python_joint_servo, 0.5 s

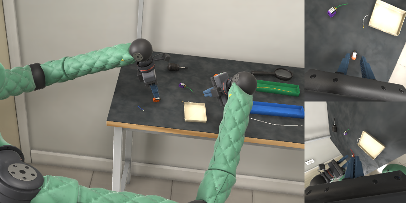R joints 66 32 -44 81 -80 84 -138, 924 -123 980, 2 75 -66, -2 -66 -75, 1. L joints 61 28 -48 102 -122 101 21, 842 75 899, 28 -19 -94, -56 -83 0, 30. Torso joints 540. Camera -265 -1127 2112, 53 59 -61, 77 -63 7
right.servo_j([1.155, 0.558, -0.776, 1.411, -1.395, 1.466, -2.404])
right.gripper.move(0.001)
left.servo_j([1.059, 0.490, -0.841, 1.782, -2.124, 1.759, 0.372])
left.gripper.move(0.030)
torso.move(0.540)

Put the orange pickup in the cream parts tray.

right.gripper.move(0.000)
left.servo_j([1.028, 0.498, -0.858, 1.778, -2.152, 1.724, 0.379])
